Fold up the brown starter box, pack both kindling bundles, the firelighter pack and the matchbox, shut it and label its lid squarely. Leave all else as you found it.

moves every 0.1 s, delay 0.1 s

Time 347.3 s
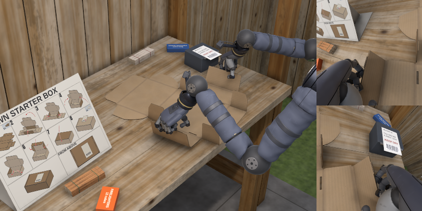C535 R570778697495597478469520593030t516516607i516578607m506543574r490540566l478539559e658747700 L513778607518597514597480512030t516484607i516422607m506457573r490460566l479461560e577765551

R489482482494500504500 L511482518506501496500m500499502e496497513
R488484480494500503500i500497500 L512484519506501497500e497497514
R487486479495500503500i500498501 L514486520505500497500m500500499e499499516
R487489479495500503500i500499501 L514488522505500497500i500501500m500500499
R488491480496500503500i500500501 L513490521504500497500
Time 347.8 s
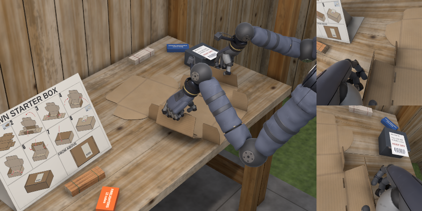C535 R563769686489594468467527590029t516516607i516576606m506544574r490540566l478539559e651746697 L520769617524594524596473509029t516484607i516424607m506456575r490460566l479461560e576764559

R493495487 L508494513502500498500
R498498495i500500501 L502498504501500499500i500500501
R499500499499499500500i500500501 L500501500i500499501
Ri500501500
Ri500501500 Li500498501
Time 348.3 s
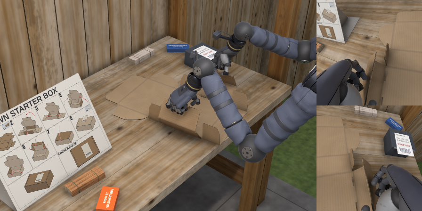C535 R561766681487593464466530589029t516516607i516576607m506544574r490540566l478539559e648746694 L523766622526593527595471509029t516484607i516424607m506456575r490460566l479461560e576764564

R502501502501500500500 L499501498
R508502513503500498500i500501501 L492502488497500502500
R514504524506500496500i500501501 L485504476494500504500
R517506528508500495500 L482506472492500505500i500499500
R518508528509500494500 L482508472491500505500
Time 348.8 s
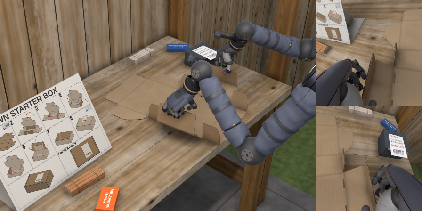C535 R564767687490594469467526591030t516516607i516578608m506544574r490540566l478539559e650746697 L520767617523594523596474510030t516484607i516422608m506456575r490460566l479461560e575764560

R518510527509500494500 L483511473490500506500
R517511527510500494500e513494512 L484512473490500506500
R516508526509500494500e512493512 L484508474491500506500
R514500524508500495500i500500499e509493510 L485500476492500506500
R508483512505500497500e500491508 L492483487
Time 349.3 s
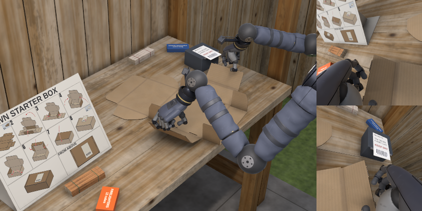C535 R575773704501599487469513594030t516516607i516578608m506544574r490540566l478539559e658743703 L509773600512599504598487514030t516484607i516422608m506456574r490460566l479461560e573762549

R501469501e491488505 L500469499498500501500
R499477497e491491502 L502477503
R499492499 L501492501
hold
hold
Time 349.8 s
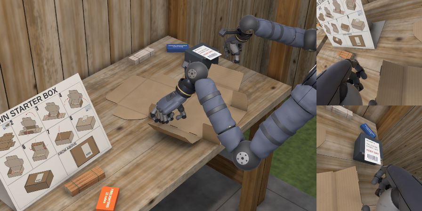C535 R576764705503599490469511595030t516516607i516578607m506544574r490540566l478539559e656739706 L508764598510599501599490514030t516484607i516422608m506456574r490460566l479461560e568759549

R497499488502492500500t500504499i500496500 L498500506499508500500t500497500i500504500
R493499476503485500500t500505499i500495500 L497500512498515500500t500495500i500505500
R492499472503482501500t500504500 L497500513498518500500i500505500
R492498473503482501500t500504499i500497499m500500499 L496500512498518500500t500496499i500504499m500500499r500500499l500500499
R492498473503482501500t500501500i500499500m500499500 L496500512498518500500t500499500i500501500m500501500r500499500l500499500
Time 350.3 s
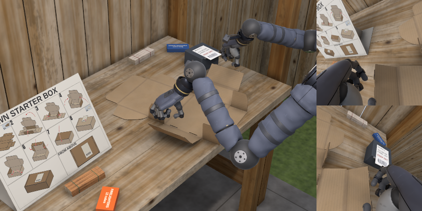C535 R573763696504600495450506586023t516521606i516573607m506544574r490540566l478539559e655740705 L507764602510599496599490492023t516480607i516427608m506456574r490460566l479461559e566758548

R492499473503481501500t500502499i500496499m500500499 L497501513499518500500t500498499i500504499m500500499r500500499
R492499473503481501500t501499501i500500501m500500501 L497501513499518500500t501501500i500499500m500500501r500500501l500500501
R493498473503482500500 L497500513498518500500t500499499i500503499m500500499r500500499l500501500
R493498472503482500500e493496499 L497500513498518500500t500501500i499498500m500500501r500500501
R492499473503482501500t500499500 L497500513498518499500r500499500
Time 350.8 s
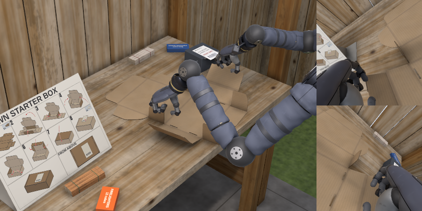C535 R569762683504600502425502566021t517522606i517572607m506544575r490540566l478539559e653740703 L505764609508599489592488463021t517478606i517429607m506457574r490460566l479461560e563755549

R492499473503482501500 L497500513498518499500i500498501r500500501
R493499473503482501500 L497501512498518500500
R493499473503482501500 L497501512499518500500l500499500
R493499473503482500500 L497501513499517500500
R493499473503482500500 L497501513498517500500r500500499
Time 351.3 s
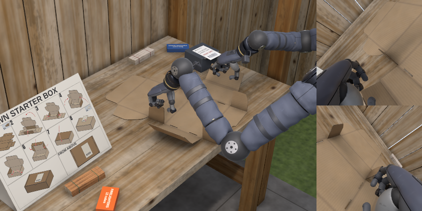C535 R564762668501600509407497537022t517521606i517573608m506544575r490540566l478539559e649739702 L503765615505598483574485434022t516479606i517427608m506457575r490460567l479461559e559751550

R493501473503482501500 L497501512498518500500
R492501473502482501500 L497501513498518500500
R493501473503482501500e491495497 L497501512498518500500
R493501473503482501500 L498502512499518500500
R493502473503482500500 L498502513499518500500
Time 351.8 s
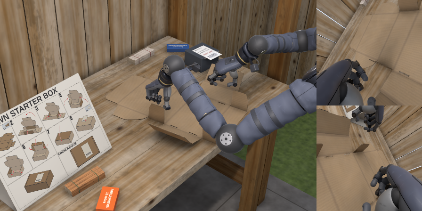C535 R560762652495599515400495499022t517521606i517573608m506544575r490540566l478539559e643737699 L501765623498598478545481412022t516479606i517427608m506457575r490460566l478461559e555746554

R493503474503482500500 L498503513498518500500
R493503474503482501500 L497503512498518500500
R493504474502482501500 L497503512498517499500
R493503473502482501500 L497502512498517499500
R493503473503481501500 L497503512498518500500
